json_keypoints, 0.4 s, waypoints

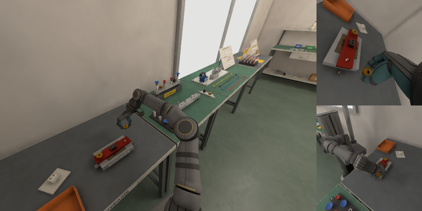R 561 -13 100, -1 -1 -100, 31 95 -1, 21, tips 13 21 104, 18 54 105, 3 56 105. Base. Camera 14 110 625, 69 -44 -58, -54 -84 0
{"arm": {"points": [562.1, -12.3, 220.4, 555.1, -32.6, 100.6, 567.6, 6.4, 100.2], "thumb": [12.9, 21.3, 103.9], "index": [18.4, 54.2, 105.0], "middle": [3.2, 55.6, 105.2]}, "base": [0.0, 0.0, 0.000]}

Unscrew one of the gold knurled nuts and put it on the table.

{"arm": {"points": [604.5, -39.7, 172.6, 591.9, -43.4, 52.6, 616.8, -35.4, 52.6], "thumb": [14.7, 37.9, 99.2], "index": [16.8, 43.6, 102.2], "middle": [3.6, 49.6, 103.2]}, "base": [-0.1, 0.0, 0.000]}
